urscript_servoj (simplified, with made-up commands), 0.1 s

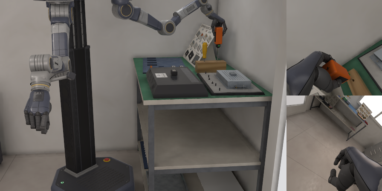R joints 42 49 6 52 -2 -64 -4, 532 -633 79, 0 0 -100, 73 -69 0, 4, tips 18 33 106, 18 61 108, 7 43 74, -10 40 66, -22 39 60. L joints 65 72 6 45 10 -81 -22, 383 780 250, 2 1 -100, -71 -71 -2, 36, tips 15 -21 124, 24 -72 125, 6 -72 125, -10 -42 57, -22 -41 51. Torso joints 619. Base. Camera 1450 -1200 525, -62 72 -30, 76 65 -1
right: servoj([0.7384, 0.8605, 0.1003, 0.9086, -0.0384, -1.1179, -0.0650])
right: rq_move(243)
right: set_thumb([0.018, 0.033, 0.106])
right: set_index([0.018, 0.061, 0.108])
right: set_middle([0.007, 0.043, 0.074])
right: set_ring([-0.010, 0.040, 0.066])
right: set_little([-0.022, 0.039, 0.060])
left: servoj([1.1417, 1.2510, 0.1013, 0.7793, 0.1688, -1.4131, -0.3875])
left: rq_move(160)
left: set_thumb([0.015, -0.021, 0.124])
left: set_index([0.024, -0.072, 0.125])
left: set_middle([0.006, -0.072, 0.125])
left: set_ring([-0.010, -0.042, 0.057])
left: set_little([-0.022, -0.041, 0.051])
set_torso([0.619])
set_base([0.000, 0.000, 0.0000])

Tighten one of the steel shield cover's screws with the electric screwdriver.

right: servoj([0.7386, 0.8622, 0.1003, 0.9034, -0.0386, -1.1152, -0.0648])
right: set_index([0.018, 0.061, 0.107])
right: set_middle([0.007, 0.044, 0.074])
right: set_little([-0.021, 0.039, 0.060])
left: servoj([1.0924, 1.2876, 0.0888, 0.7851, 0.1639, -1.4511, -0.3577])
left: rq_move(199)
left: set_thumb([0.019, -0.060, 0.109])
left: set_index([0.022, -0.051, 0.119])
left: set_middle([0.005, -0.052, 0.117])
left: set_ring([-0.010, -0.042, 0.056])
left: set_little([-0.022, -0.042, 0.051])
set_base([0.000, 0.000, -0.0003])
